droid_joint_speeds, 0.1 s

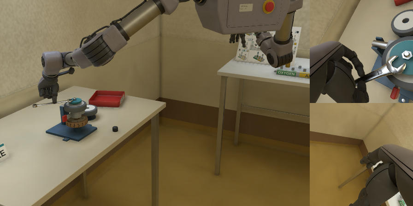R joints 15 17 115 15 -92 7, 522 -339 325, 0 0 -100, 100 0 0, 96, tips 15 -12 123, 26 105 124, 5 106 125, -16 106 122, -40 102 103. L joints -9 56 78 56 -47 -1, 384 658 158, -18 3 -98, -97 -17 17, 2, tips 15 -33 108, 22 -55 109, 5 -45 64, -12 -42 58, -28 -39 52. Torso joints 653. Base. Camera -1124 726 737, 88 -31 -37, -34 -94 0

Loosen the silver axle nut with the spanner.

[-0.01, 0.00, 0.01, 0.00, 0.00, 0.00, 0.00, 0.000, 0.000, 0.000, 0.000, 0.000, 0.000, 0.000, 0.000, 0.000, 0.000, 0.000, 0.000, 0.000, 0.000, 0.000, -0.02, 0.00, 0.03, -0.02, -0.01, 0.03, 1.00, 0.000, 0.000, 0.000, 0.000, 0.000, 0.000, 0.000, 0.000, 0.000, 0.000, 0.000, 0.000, 0.000, 0.000, 0.000, 0.000, 0.000, 0.000, 0.00]
